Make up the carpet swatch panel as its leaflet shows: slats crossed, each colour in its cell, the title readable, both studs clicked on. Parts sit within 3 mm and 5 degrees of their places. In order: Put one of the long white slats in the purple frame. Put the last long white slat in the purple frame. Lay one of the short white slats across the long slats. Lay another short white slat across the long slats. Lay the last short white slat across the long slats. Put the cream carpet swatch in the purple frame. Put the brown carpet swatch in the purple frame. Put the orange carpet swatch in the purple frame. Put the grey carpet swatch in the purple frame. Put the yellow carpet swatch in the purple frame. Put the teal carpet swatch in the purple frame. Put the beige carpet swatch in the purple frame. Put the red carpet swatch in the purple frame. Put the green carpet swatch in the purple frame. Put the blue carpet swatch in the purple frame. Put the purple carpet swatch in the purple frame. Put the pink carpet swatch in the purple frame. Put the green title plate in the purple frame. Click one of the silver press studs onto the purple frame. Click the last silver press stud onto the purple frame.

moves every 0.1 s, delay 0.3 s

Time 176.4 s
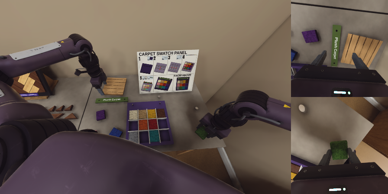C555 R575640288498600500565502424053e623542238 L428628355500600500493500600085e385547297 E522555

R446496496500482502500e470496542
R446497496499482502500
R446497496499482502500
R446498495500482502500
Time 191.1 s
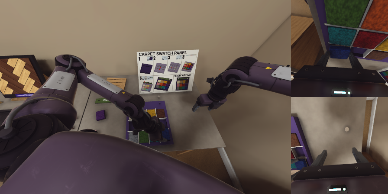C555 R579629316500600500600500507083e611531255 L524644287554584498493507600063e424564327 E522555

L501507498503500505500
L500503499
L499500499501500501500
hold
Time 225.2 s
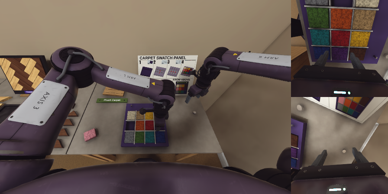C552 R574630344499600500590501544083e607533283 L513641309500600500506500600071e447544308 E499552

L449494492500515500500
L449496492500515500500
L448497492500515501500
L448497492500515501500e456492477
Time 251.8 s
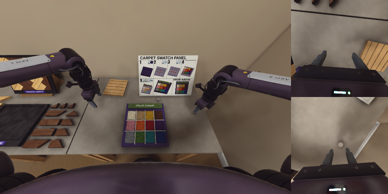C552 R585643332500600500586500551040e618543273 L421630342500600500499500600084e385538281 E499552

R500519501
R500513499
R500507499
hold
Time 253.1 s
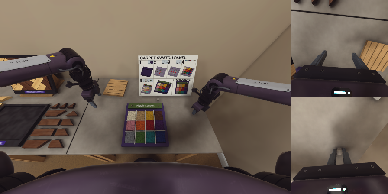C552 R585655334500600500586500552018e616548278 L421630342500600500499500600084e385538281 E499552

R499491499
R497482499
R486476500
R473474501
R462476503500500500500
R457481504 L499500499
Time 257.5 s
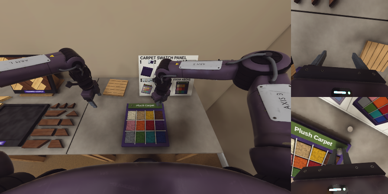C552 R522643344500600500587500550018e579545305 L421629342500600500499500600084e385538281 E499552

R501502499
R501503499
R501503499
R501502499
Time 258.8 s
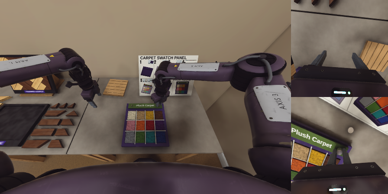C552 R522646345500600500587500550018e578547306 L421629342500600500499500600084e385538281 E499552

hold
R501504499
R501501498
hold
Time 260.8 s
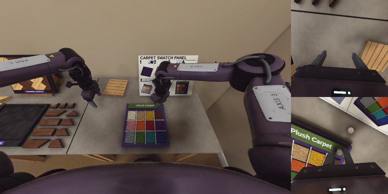C552 R522646345500600500587500550027e577547306 L421629342500600500499500600084e385538281 E499552

R503472514e494484500
R504476524500500500513
R505489533
R506502533
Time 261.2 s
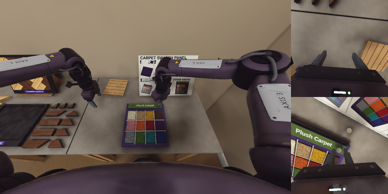C552 R522640346500600500587500550027e578545306 L421629342500600500499500600084e385538281 E499552

R505510524
R503512513
R502510504
R501508499
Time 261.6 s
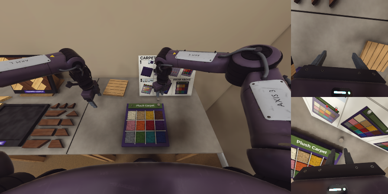C552 R524637360501600499587500550028e571542307 L421630342500600500499500600084e386538281 E499552

R501507498
R501505499
R500504499
hold
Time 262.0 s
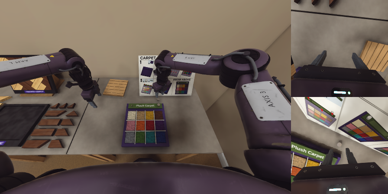C552 R524641362501600500587500550040e568545308 L421630342500600500499500600084e385538281 E499552

hold
hold
hold
R501506500
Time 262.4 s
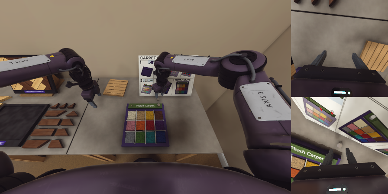C552 R524643362501600500587500550040e568546308 L421630342500600500499500600084e385538281 E499552

R501514501501500501500
R500521500
R501523500
R501519499
R501513499
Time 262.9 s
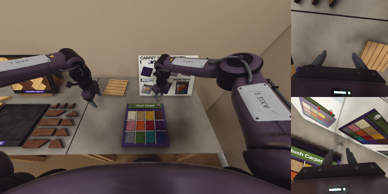C552 R524647363500600500587500550040e568548309 L421630342500600500499500600084e385538281 E499552

R501506498
hold
R500499499
R500499499500500500468
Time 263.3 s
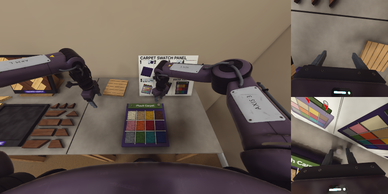C552 R524655363500600500587500550040e566553309 L421630342500600500499500600084e385538281 E499552

hold
hold
hold
hold
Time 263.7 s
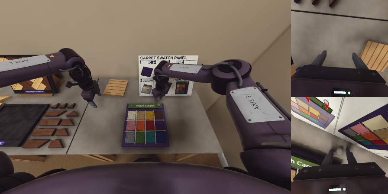C552 R524655363500600500586500550040e566554309 L421630342500600500499500600084e385538281 E499552

hold
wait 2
R501491499
R499482498
R489475492
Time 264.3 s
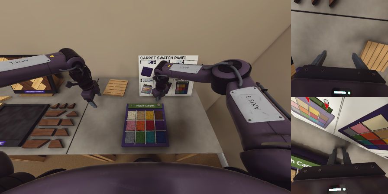C552 R524655363500600500586500550019e566554309 L421630342500600500499500600084e385538281 E499552

R478472486
R468474482
R462480480
R460486479
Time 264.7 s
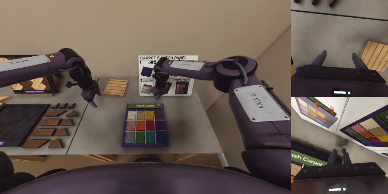C552 R523650362500600500587500550019e566550309 L421630342500600500499500600084e385538281 E499552

R459488479
R458491478e471493500
R459493477e468489498
R460495478e468495497
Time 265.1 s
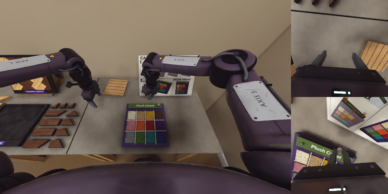C552 R505640354500600500587500550019e560546309 L421630342500600500499500600084e386538281 E499552

R463498481e471503497
R472502485500500501500e475504497
R481506489e483507498
R491507494e490508499
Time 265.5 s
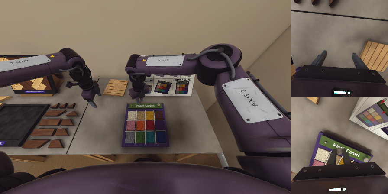C552 R487636345500600501587500550019e547543309 L421630342500600500499500600084e386538281 E499552

R499508497
R501508499
R501506499
R501504499
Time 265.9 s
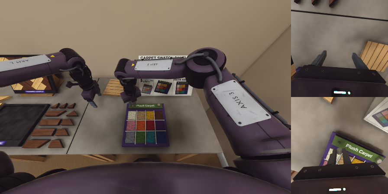C552 R477639340499600500587500550019e540545308 L421630342500600500499500600084e386538281 E499552

R501502499501500500500
hold
hold
hold
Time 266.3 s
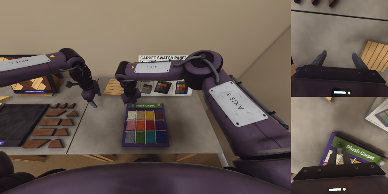C552 R477642340499600500587500550019e540547308 L421630342500600500499500600084e386538281 E499552

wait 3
R501500500
R499500502
R498500503
R498500503
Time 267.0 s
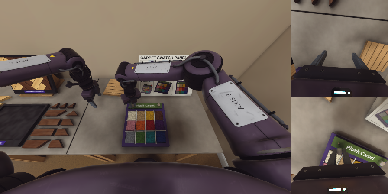C552 R477642340499600501587500550019e540547308 L421630342500600500499500600084e386538281 E499552

R499500503500500500500
R499500503
R499500503
R499500502
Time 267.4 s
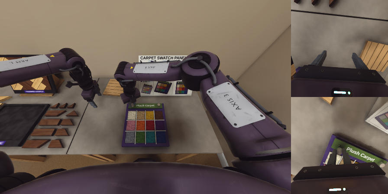C552 R476643342500600501587500550019e538547308 L421630342500600500499500600084e386538281 E499552

R500501501
R500502500
R501502499
R501502498
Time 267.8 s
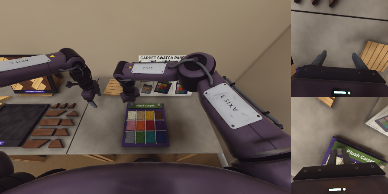C552 R475643344500600501586500550019e536548307 L421630342500600500499500600084e386538281 E499552

R501502498
R501502499
R502502499
R501502499
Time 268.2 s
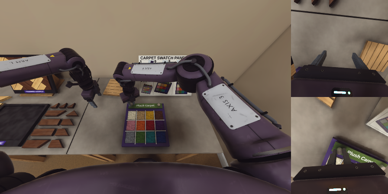C552 R475644344500600501586500550019e535549307 L421630342500600500499500600084e386538281 E499552

R501501499
hold
R501500499500500500500
hold
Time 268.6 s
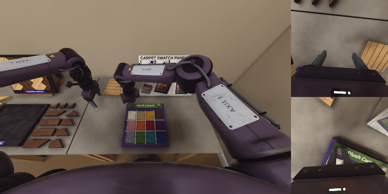C552 R475645344500600501586500550019e535549307 L421630342500600500499500600084e386538281 E499552

hold
R501502499
R501505499
R501506499
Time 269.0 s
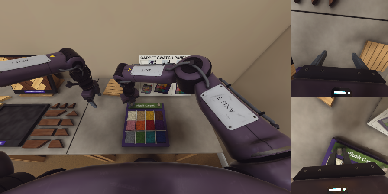C552 R475646344500600501586500550019e534550307 L421630342500600500499500600084e386538281 E499552

R501508499
R501508499
hold
R501503499
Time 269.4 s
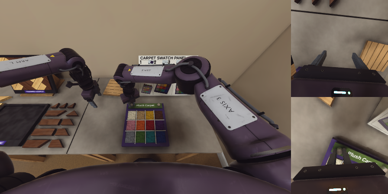C552 R474646345500600501587500550019e534550308 L421630342500600500499500600084e386538282 E499552

R501501499
hold
R501500499
hold
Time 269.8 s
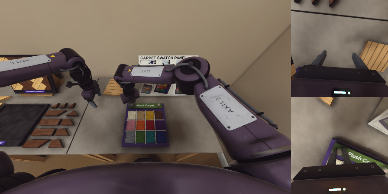C552 R475647345500600501587500550019e534551307 L421630342500600500499500600084e386538282 E499552

hold
R501499499
R501498499
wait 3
R501498499500499500515
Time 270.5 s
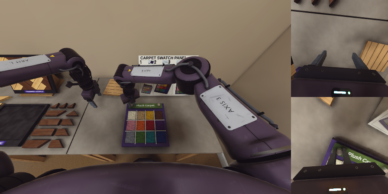C552 R475647344500600500587500550019e534550307 L421630342500600500499500600084e386538281 E499552

R501498499500499500508
R501498499500500500500
hold
hold
hold
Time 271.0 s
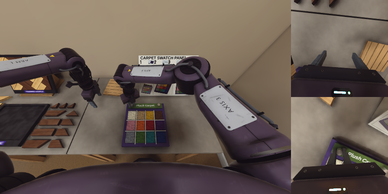C552 R475647344500600500586500551019e534550307 L421630342500600500499500600084e386538281 E499552

R502495498
R502487498
R509479497
R520472495
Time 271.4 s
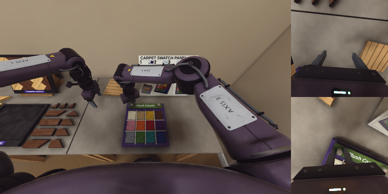C552 R475646344500600500586500551027e534550307 L421630342500600500499500600084e386538281 E499552

R533473494500500500540
R543480493500500500540e539477502
R547487491500500500540e542478499
R549490490499500500540e544486497
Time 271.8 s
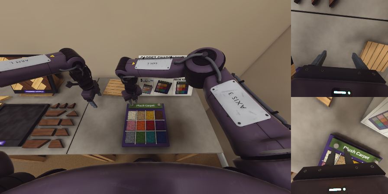C552 R480637343500600501586500551027e540545308 L422630342500600500499500600084e386538281 E499552

R549493490499500500540e544492495
R550495491499500500540e543494492
R550496491500500500527
R550497491
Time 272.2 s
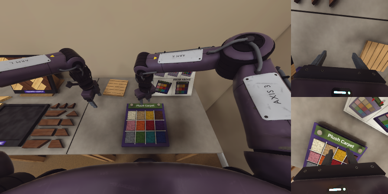C552 R501631340500600501586500551049e560536308 L421630342500600500499500600084e386538281 E499552

R550498491
R550499491
R546498491
R541498492
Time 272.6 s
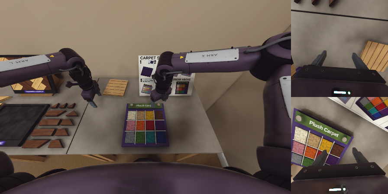C552 R522630336499600501586500551083e581533302 L421630342500600500499500600084e385538281 E499552

R533499494e519498486
R523499496
R513500497
R505500498
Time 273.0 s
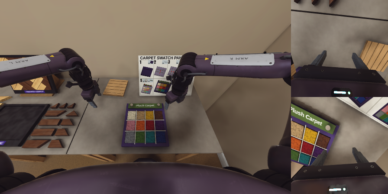C552 R541629333499600500586500551083e597533293 L421630342500600500499500600084e385538281 E499552

hold
hold
hold
hold
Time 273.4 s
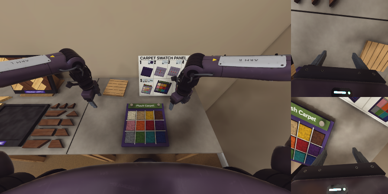C552 R546630332500600500586500551083e601533290 L421630342500600500499500600084e385538281 E499552

hold
hold
hold
hold
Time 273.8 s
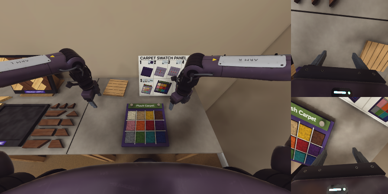C552 R546630332500600500586500551083e601533290 L421630342500600500499500600084e385538281 E499552

hold
hold
hold
hold
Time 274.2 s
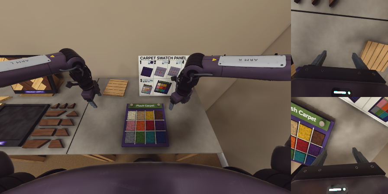C552 R546630332500600500586500551083e601533290 L421630342500600500499500600084e385538281 E499552

hold
hold
hold
hold
hold
hold
hold
R500499499
done
